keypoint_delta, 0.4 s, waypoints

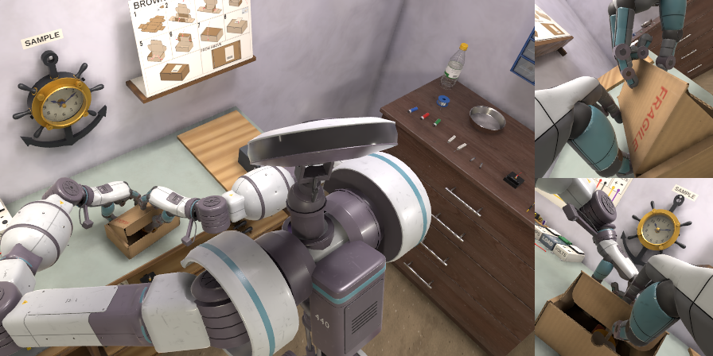R -221 1258 964, -45 85 27, -73 -52 44, 15, tips 22 34 154, 23 85 155, 9 54 92. L -308 1314 1007, 19 96 19, -69 27 -67, 38, tips 22 -18 153, 22 -98 155, 9 -54 92. Base. Camera 1367, 8 74 67, 99 -11 0

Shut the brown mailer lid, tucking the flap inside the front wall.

R499507498505501499520515490t500501500i500499500m500500500 L501501500503498502496500496t501499500i500500499m500500500 B500500500
